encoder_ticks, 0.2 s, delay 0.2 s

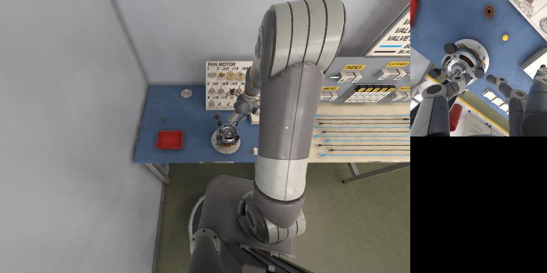R joints -26 30 -20 116 11 50 17, 506 100 157, -11 9 -99, 75 -65 -14, 33, tips 0 -29 176, 30 122 159, 0 27 178, -30 125 157. Torso joints 873. Base. Camera 3 170 873, 46 10 -88, 21 -98 0
1751,2393,1817,3367,2172,2622,2238,33,0,-29,176,30,122,159,0,27,178,-30,125,157,873,0,0,2048

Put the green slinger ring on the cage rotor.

1715,2367,1792,3376,2165,2629,2311,33,0,-30,176,30,125,156,0,27,178,-30,125,157,873,0,0,2048
